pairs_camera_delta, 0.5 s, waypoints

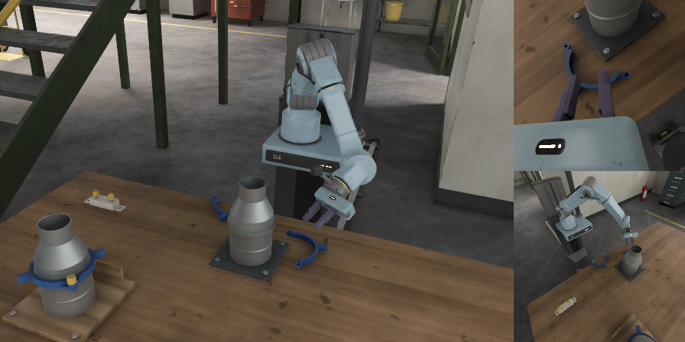R 130 118 1175, -69 68 -27, -64 -39 66, 28. Camera 706, 3 -89 -46

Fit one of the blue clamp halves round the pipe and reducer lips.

position x=+36 y=+31 z=-21 rotation rx=-0.6 ry=+34.1 rz=+11.7
